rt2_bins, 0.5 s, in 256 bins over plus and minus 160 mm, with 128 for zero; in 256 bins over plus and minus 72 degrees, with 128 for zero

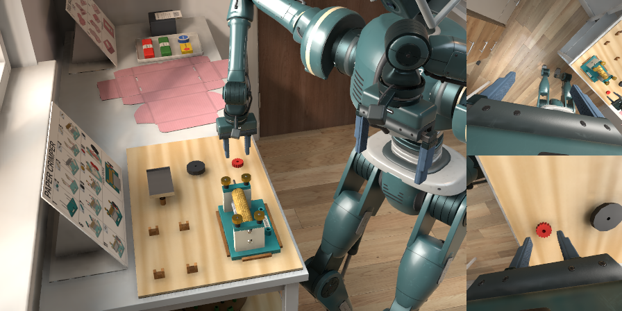R 192 -435 56, -4 -7 -100, 88 -48 0, 50. L 405 218 478, 0 0 -100, 0 -100 0, 110. Base. Camera 1103 657 1065, -51 -63 -58, -75 66 -4

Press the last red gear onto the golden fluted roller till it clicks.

0 128 128 104 128 128 128 140 128 128 128 128 128 128 0 128 128 128
